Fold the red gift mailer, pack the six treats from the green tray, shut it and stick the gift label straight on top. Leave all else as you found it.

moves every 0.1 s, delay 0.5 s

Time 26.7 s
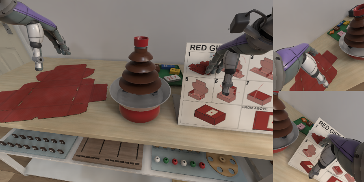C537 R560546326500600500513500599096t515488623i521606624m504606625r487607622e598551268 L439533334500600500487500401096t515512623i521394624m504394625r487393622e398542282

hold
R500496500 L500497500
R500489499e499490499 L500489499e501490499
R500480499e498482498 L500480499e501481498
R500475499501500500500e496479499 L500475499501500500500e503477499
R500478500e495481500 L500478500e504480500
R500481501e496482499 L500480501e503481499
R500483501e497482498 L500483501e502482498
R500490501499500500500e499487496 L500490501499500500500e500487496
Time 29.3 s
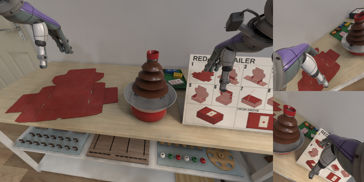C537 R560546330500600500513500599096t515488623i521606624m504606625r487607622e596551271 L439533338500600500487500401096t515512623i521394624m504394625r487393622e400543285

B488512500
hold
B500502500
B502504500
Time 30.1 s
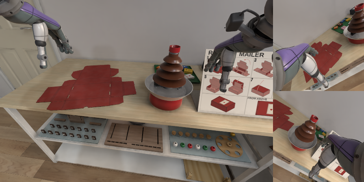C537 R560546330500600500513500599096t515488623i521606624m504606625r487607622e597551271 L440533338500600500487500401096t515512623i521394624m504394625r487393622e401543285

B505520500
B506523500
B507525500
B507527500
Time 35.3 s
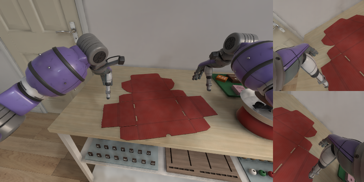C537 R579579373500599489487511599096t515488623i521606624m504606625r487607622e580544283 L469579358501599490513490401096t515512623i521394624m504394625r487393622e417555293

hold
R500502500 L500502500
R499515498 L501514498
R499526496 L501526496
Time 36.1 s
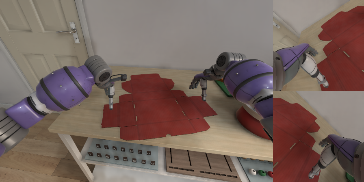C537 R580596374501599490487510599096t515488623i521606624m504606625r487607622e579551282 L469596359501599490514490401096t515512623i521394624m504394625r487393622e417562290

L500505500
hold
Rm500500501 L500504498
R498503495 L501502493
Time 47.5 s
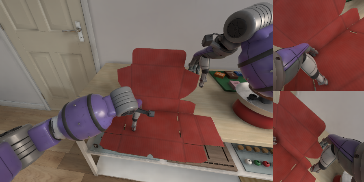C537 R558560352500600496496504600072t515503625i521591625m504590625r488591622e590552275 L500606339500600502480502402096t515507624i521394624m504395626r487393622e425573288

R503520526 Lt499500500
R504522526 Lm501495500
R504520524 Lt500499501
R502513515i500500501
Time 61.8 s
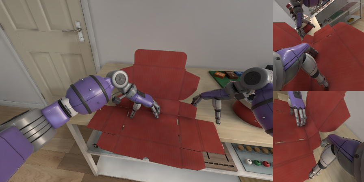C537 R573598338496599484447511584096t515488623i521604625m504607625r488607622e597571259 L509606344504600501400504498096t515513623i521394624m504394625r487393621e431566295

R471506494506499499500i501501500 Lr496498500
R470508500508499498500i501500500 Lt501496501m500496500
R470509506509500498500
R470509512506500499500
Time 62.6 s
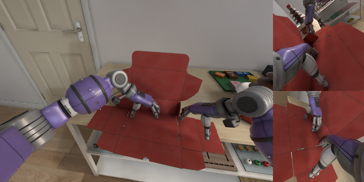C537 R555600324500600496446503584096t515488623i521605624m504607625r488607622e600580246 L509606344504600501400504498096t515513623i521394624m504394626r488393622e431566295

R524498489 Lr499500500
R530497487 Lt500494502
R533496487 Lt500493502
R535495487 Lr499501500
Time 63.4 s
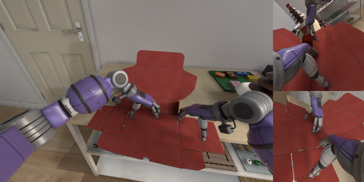C537 R556602324500600500446500584096t515488623i521605624m504606625r487607621e599582244 L509606344503600501400503498096t515513623i521394624m504393625r486392621e431566295

R509501456504494503500e514486443 Lt500495501m499499501r501501500
R509501457504494504500e506489444 Lr501500500
R508505457505494505500e495498443
R504515459506494506500e481512443 Lm499500501
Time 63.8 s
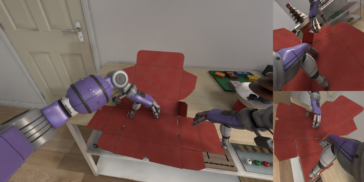C537 R568600313498600503444497583096t515488623i521605624m504607625r487607621e608578231 L509606344503600501400503498096t515513622i521394624m504393625r486392621e431566295

R502526461507494507500e469521446
R502531462507493507500e463520449 Lm498501501e500500500
R501532465507494507500
R495532477506495507500
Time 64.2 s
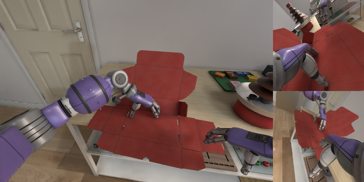C537 R572600294492599510438487577096t515488623i521605624m504607625r487607621e614572207 L509606344503600501400503498096t515512622i521394624m505392625r487393621e431566295

R490534486504495506500 Lt499496501
R488534491503495505500 Lm498501501
R486531494503496505500 Lm498502501
R477522501503497504500
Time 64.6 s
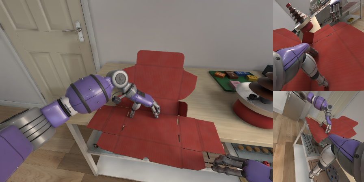C537 R572610277481596520432472568096t515488623i521605624m504607625r487607621e602579183 L509606344503600501400503498096t515512623i521394624m504392625r487393621e431565295

R469512508502499502500
R464509511502500502500
R464508511502500502500
R465508510502500503500
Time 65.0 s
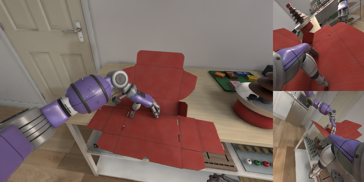C537 R567624271471592526431461561096t515488623i521605624m504607625r487607621e591584175 L509606344503600501400503498096t515513622i521394624m504393625r487393621e431565295

R464507511
R462504513
R458501515e479517513
R457499516
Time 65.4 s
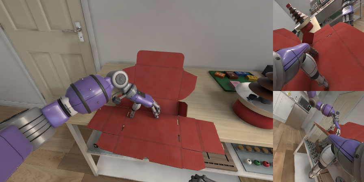C537 R555629273467590528431457558096t515488623i521605624m504607625r487607621e585590176 L509606344503600501400503498096t515513622i521394624m504393625r487393621e431565295

R457499516
R457499516
R460499515e471515515 Lm499502501
R477500509e480508508
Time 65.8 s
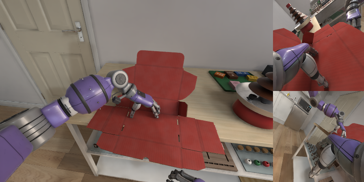C537 R539631278465589530432454557096t515488623i521605624m504607625r487607621e578596179 L509606344503600501400503498096t515513622i521394624m504393625r487393621e431565295

R493500503500500501500e493502502
hold
hold
hold
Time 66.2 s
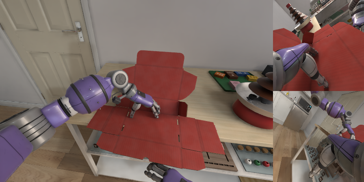C537 R518631285465589530432454557096t515488623i521605624m504607625r487607621e568603187 L509606344503600501400503498096t515513622i521394624m504393625r487393621e431565295

hold
R501501501
hold
R501501501
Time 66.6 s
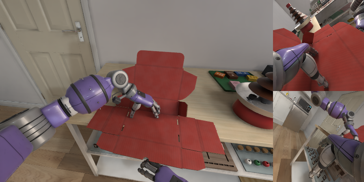C537 R514631287464588530433453557096t515488623i521605624m504607625r487607621e562605189 L509606344503600501400503498096t515513622i521394624m504393625r487393621e431565295

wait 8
Lm499502502
hold
hold
hold
R494505506
R488505510 Lm498502501
R490484504500500499500
R496462496499500498500
R501455499498500498500e496504511
R503456508497500497500
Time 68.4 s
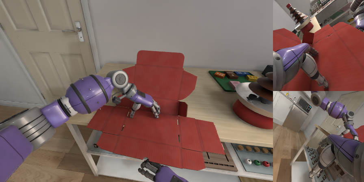C537 R514631287464588530433453557096t515488623i521605624m504607625r487607621e563605189 L509606344504600501400504498096t515513622i521394624m504393626r487393621e431565295

R505462517496500496500r500501500e506508543 Lm500502501
R506467524495500495500e518505555
R507475526495500494500e517500557
R507480526494500493500 Lm501502501
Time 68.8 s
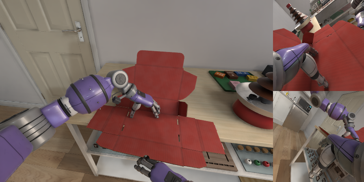C537 R511625287465589530432454557096t515488623i521605624m504607625r487607621e560607191 L509606344503600501400503498096t515513622i521394624m503393625r487393621e431565295

R507486523494500493500r498503499
R506489522494501493500r497505498
R505493519495501494500r496506498 Lt500495501m501503501
R505495518496501495500r496508498
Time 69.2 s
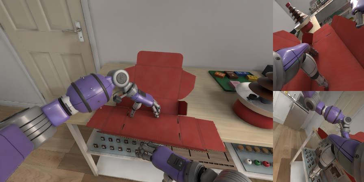C537 R513609293471592525430462560096t515488623i521606624m504607625r488605622e563609207 L509605344502600501400502498096t515513622i521394624m503394625r487393621e432564295

R505499517496501496500r495510497 Lm503504501
R505502515497501496500r495510497
R503502511r494510497 Lm503505501
R503502504499501499500r494507498
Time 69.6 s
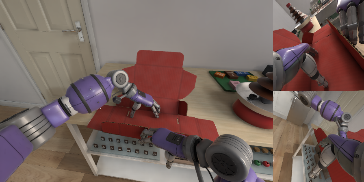C537 R515603301481597516426475562096t515488623i521606624m504607625r491602623e566607227 L509606344503600501400503497096t515512622i521394624m503393625r487393621e431565295

R506500493498501499500r493505499 Lt501496501m503506502
R513499483r493503500
R523501476499501499500r494499501 Lm503507502
R533505474r496496502e519501468 Lm503507502
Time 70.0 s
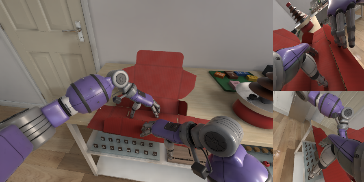C537 R517601307487599511424483563096t515488623i521606624m504607625r491606621e566605237 L509606344503600501400503497096t515512623i521394624m503392625r487393621e431565295

R539508475r498495502e521499464
R542509475r499495502e523496462 Lm503507502
R543510474497500498500r500496501e524493461 Lm503508502
R543509474496501496500r500497500e522490464
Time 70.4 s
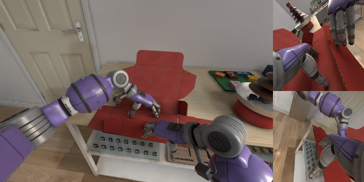C537 R520601303488599510424485563096t515488623i521606624m504607625r486614619e568605235 L509606344503600501400503497096t515512623i521394624m503392625r487393621e431565295

R545502481497504493500r503499500e521489473
R544495492499507492500r503500500
R533494514499506494500r503501500 Lm503508502
R520496534
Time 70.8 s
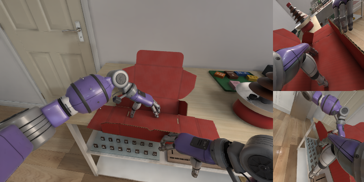C537 R535603292489599510424485564096t515488623i521606624m504607625r484609621e577604220 L509606344503600501400503497096t515512623i521394624m504392625r487393621e431565295

R511498542 Lm503509502
R506498541e501496538
R498497535498500500500e496497538
R489498529497500500500 Lt500496501
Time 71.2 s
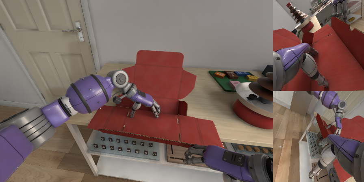C537 R554604284497600508427493568096t515488623i521606624m504607625r486607622e586600208 L509606344503600501400503497096t515512623i521394624m504393625r487393621e431565295

R480499521496500499500
R474501512496500500500 Lm503509501
R471503501i500503499
R472505493
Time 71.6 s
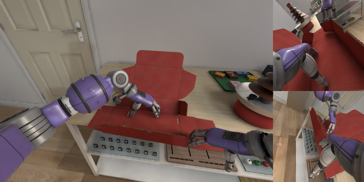C537 R560603298500600506429495570096t515488623i521606624m505606626r488607622e589597223 L509606344503600501400503497096t515512623i521394624m504393625r487393621e431565295

R484504493
R495502498500500500500 Lt500495501m502509502
Lt500495501
hold
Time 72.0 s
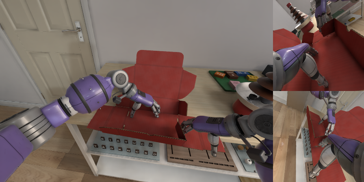C537 R553602309500600500428500570096t515488623i521604625m504606625r487607622e586596236 L509606344503600501400503497096t515513622i521394624m504393625r487393621e431565295

Ri501501500
Rt500506501i501499500m500498500r500498500
R510500506500499500500t500511501i501493501m500493500r500492500 Lm501509502
R522498511500498500500t500515501i500488501m500488500r500488500
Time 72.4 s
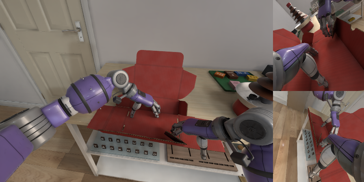C537 R545603306500600500429500570096t515488623i521606624m504606625r487607622e583598236 L509606344503600501400503497096t515513622i521394624m505394625r487393621e431565295

R530497509t500513500i500491500m500488500r500489500 L499507499499500501500
R531498503t500512500i500494499m500488500r500489500 L500500500500500500500
R535495495t500512500i500493499m500488500r500488500e514494492 L498490494500497500500m501509502
R537491487t500514500i500490500m500488500r500489500e515494486 L494478486499492501500m500505501
R530492474502505502500t500512500i500489500m500488500r500488500e511500470 L492469482499490501500t500502500m499495499
R521496463505511504500t500509500i500489500m500488500r500488500e502509451 L492469481499489501500t500504500m498492499
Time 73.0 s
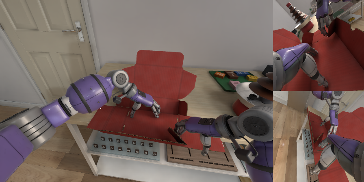C537 R550602309500600500428500569084t515499624i521598627m504599625r487599622e585597237 L509606344503600501400503497096t515512623i521394624m505393625r487393621e431565295

R515500457506514505500t500502500i500489500m500490500r500489500e492514441 L492477480499488500500m499493499
R513501456506514505500t500502500i500495500m500495500r500495500e483513440 L492484479500486498500
R509510464507510506500i500494500m500497500r500497500e474513445 L492489478500485497500
R503522474507504506500t501506499i500496499m500498499 L493490477500485497500
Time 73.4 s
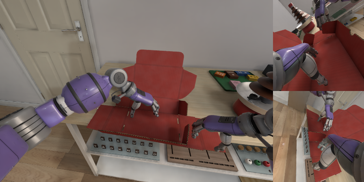C537 R562600307500600500427500569060t515513624i521588626m504586625r487586622e591593233 L508603342503600501400503494095t515508623i521394624m506402627r487393621e427563294

R501529480507501505500t501500500i500498500m500499500 L493491478500485498500
R500530482507501504500t500499500i500499500 L493490479500485498500
R500531489506500504500t500498500 L497495483500485499500
R500532499504500503500e477505489 L503499490500485500500
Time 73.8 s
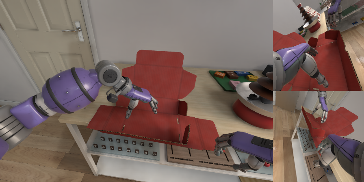C537 R571599292494599509439490579036t515522624i521574626m504572625r487572622e589598210 L505591334502600501403502476096t515512623i521394624m504395626r487393621e417561291

R500533505503500502500e481505497 L508501494499485500500
R500533506503500502500e484504499 L508502494499485500500
R500522503503500502500 L507501494500485500500
R500509501 L508501494501485500500
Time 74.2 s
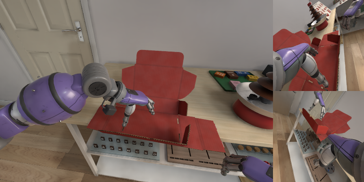C537 R573610280486597522446474580031t515524624i521571625m504570625r488570622e575602190 L501586323506600503413507452096t515512623i521394624m504394626r487393621e410561286

L508502494500486500500
L507502494500486501500
L507508496499487501500
L507517499497489502500
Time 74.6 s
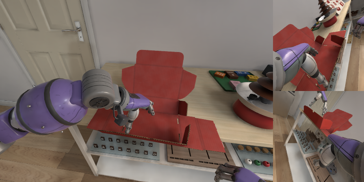C537 R573623281482594527447467579031t515524624i521570625m504570625r488570622e566604187 L503586319505600504426507433096t515512623i521394624m504394626r487393621e412563287

L506523502496491503500e514508502
L505523503496491503500e512508501
L504526503497493501500e509511497
L504531503499495500500e504513494
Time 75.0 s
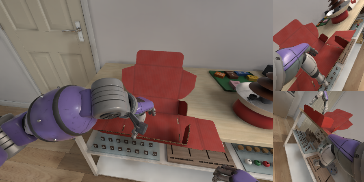C537 R573626282481594529448466578031t515524624i521570625m504570625r488570622e565604187 L507587317504600506443507418096t515512623i521394624m504394626r487393621e419566289

L502529503500497500500
L501521502
L500511501
L499509499m500498500
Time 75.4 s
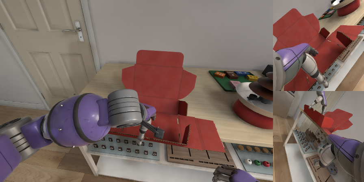C537 R573626282481594529448466578031t515524624i521570625m504570625r488570622e565604187 L509595317500600501456501410096t515512623i521394624m504394626r487393621e425569290

L499509500498500501500
L499508500m500498501
Lm500497501
hold
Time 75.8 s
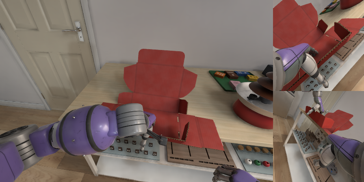C537 R573625282481594529448466578031t515524624i521570625m504570625r488570622e565604187 L510605318501600501460501408096t515512623i521394624m504395625r487393621e426574288

R500501505 Lm500497501
R501501514 Lm500496501
R502502522499501500500
R502503525499502500500
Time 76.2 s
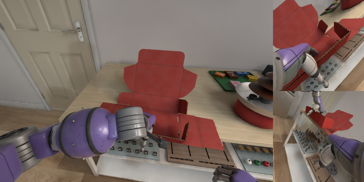C537 R573626282481594529448466578031t515524624i521570625m504570625r488570622e565604188 L510606318501600503461503408096t515512623i521394624m504395624r487393621e426575288

R502503526 Lm500496501
R502503525500501500500
R501502521e500503519 Lm500495501
R501501512
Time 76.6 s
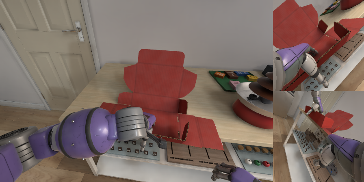C537 R573626284481594529448465578031t515524624i521570625m504570625r488570622e566605190 L510606318501600503461503408096t515512623i521394624m504395625r487393621e426575288

R501495504 L498507501496503502500
R503482501500501499500 L495507503496510502500
R502468502 L493507505497515501500m500498501
R495460505500500500500 L492508506497518501500
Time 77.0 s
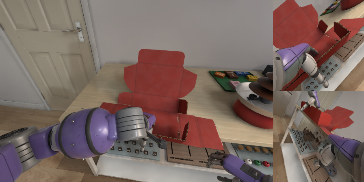C537 R573627295481594528449466579031t515524624i521570625m504570625r488570622e569606199 L510606318501600503461503408096t515512623i521394624m504395625r487393621e426575288

R490459506501498501500e510499516 L492507506496519502500m500500501
R488463508503496502500 L491507505496519502500m501502502
R487468512504493503500 L491508505496519502500m502503502
R485470516504488503500r500501499 L492508505496519502500m502504502
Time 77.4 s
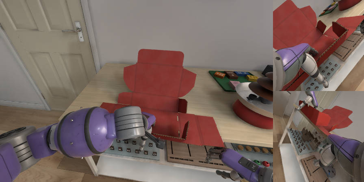C537 R574625298481594528450466580031t515524624i521570625m504570625r488570622e570607202 L510606319501600503458503410096t515512623i521394624m503392625r487393621e424574287

R482470521503485503500r500502499 L492508505496519502500m503507502
R477472526502486503500 L492508504496519502500m503508502
R473476528503489503500e501493541 L492507503497518502500m504511502e495488503
R471480528504492504500m499503500r500500501e493496537 L491507503497519503500m504514503
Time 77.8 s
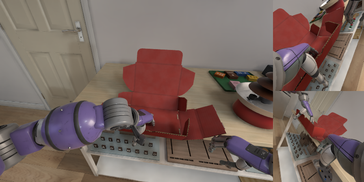C537 R571607300480593530449464578031t515524624i521570625m504570625r488569622e575606208 L507606321501600503433503426096t515512623i521394624m502389625r487393621e416570286

R474480525503495503500e493495532 L491507503497516503500t499500500m504515503
R479472520501497502500e498491532 L495507501497509503500m504516503
R481469515500498500500m499504501e501487532 L498507499497504503500m504517503
R478480511497497496500e500488528 L498507497m504517503
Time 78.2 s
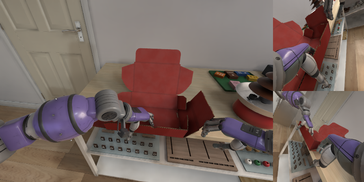C537 R562594308471591530436458565030t515524624i521570625m505568625r488571621e581602223 L503606324502600503416503446096t515512623i521394624m502385624r487393621e412566285

R474492510495496493500r500505501 Lm504518503
R474502509492494490500r500507501 Li500501500m503518503
R478509507491493489500r500509502 Lm503518503
R486514505492492489500m499498499r500512503
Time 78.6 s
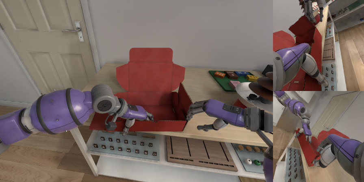C537 R552585318465589530432454557031t515524624i521570625m505568625r487568621e579600238 L501606326502600503407503463096t515512623i521394624m503387624r487393621e410562286

R495515502494491492500m499497499 Lm503518503
R508514499497489496500m498495499r499515504 Lm502518502
R517515496500489502500m498493498r499516504 Li501500500m502518502
R516519496502492509500m499490497r500516505 Lm502519502
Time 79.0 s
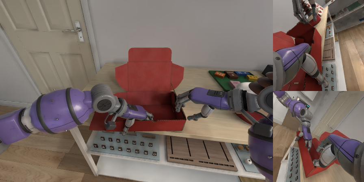C537 R542578322470592523426462556033t515524624i521570625m504573626r488564620e579594250 L501606326503600503407504464096t515512623i521394624m504390624r487393621e410562286

R510520496503495512500m500488496r500517506 Lm501518503
R504516496501497508500m500486495r500518507
Rm500485494r500521509
Rm500484494r500523509
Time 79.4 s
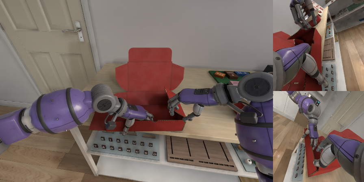C537 R539582323482598512414478546035t515524624i521570625m504577627r488563617e581589255 L501606326503600503407504464096t515512623i521395624m505392625r487393621e410562286

Rm500483493r500524510 Li499502500m500513502
R499508498t500498500i500502500m500484493r500527509 Li499500500
R499505499498499501500t500492500i500508500m500490493r501533508 Li500499500m499512503
R500500500499500501500r501535507 Lt499499500
